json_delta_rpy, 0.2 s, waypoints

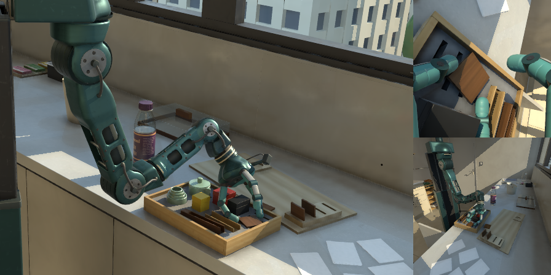R 499 -44 931, 8 -79 -60, -84 -38 39, 65, tips 0 -40 152, 36 21 152, -35 20 152. Base. Camera -145 -1353 1663, 34 87 -35, 94 -34 7

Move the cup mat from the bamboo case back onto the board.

{"arm": {"position": {"x": -0.1, "y": 0.1, "z": -2.1}, "rotation": {"roll": 0.1, "pitch": 0.3, "yaw": 0.0}, "grip": 0.40, "thumb": {"thumb_x": 0.0, "thumb_y": 4.0, "thumb_z": 0.0}, "index": {"index_x": -4.0, "index_y": -2.0, "index_z": 0.0}, "middle": {"middle_x": 4.0, "middle_y": -2.0, "middle_z": 0.0}}}
